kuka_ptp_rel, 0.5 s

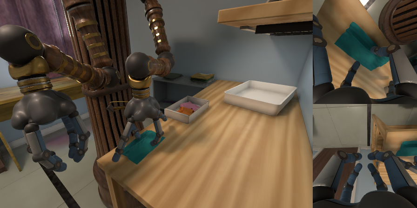R joints -62 16 111 125 -4 -109 -99, 451 -486 909, 25 0 -97, 67 72 18, 32, tips 0 -26 179, 26 0 178, 0 26 179, -26 0 179. L joints -17 27 -48 83 20 -101 72, 473 -229 830, 0 0 -100, -99 -11 0, 54, tips 0 37 179, 144 0 159, 0 -37 179, -146 0 157. Torso joints 482. Base. Camera 825 -540 1178, -62 68 -40, 75 66 -4

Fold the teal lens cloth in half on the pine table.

R: GRIP(32.2)
L: PTP_REL {A1 0.03, A2 -0.34, A3 0.14, A4 -0.36, A5 -0.24, A6 0.89, A7 0.22}
L: GRIP(54.4)
